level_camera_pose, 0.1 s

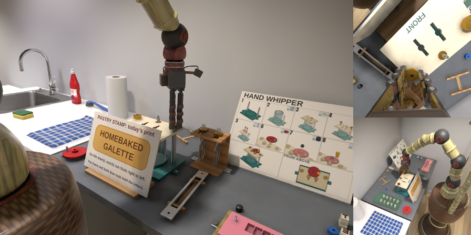R -2 268 736, 1 100 1, -25 -1 97, 29. Base. Camera 448, 1 33 95, 100 -3 0
R500567434501600501475499597029 B500500500

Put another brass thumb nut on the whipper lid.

R500567434502600500526499597000
